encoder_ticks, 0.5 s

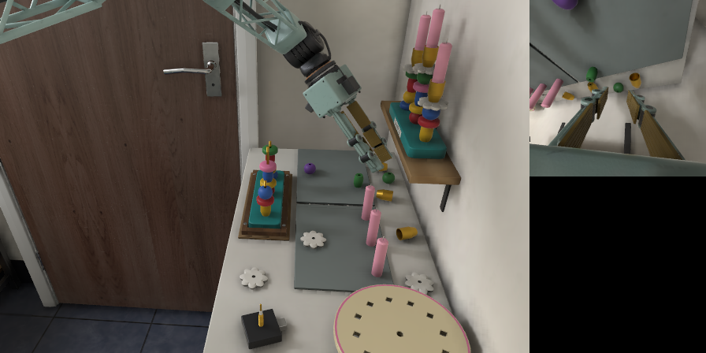R joints -49 75 50 -52 59 109, 918 680 64, 60 -35 -72, 50 87 0, 49. Torso joints 158. Base. Camera 711 -254 599, -7 84 -54, 100 8 -1
1487,2897,2614,1452,2722,3287,49,158,0,0,2048

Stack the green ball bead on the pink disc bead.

1505,2929,2579,1448,2710,3275,49,158,0,0,2048
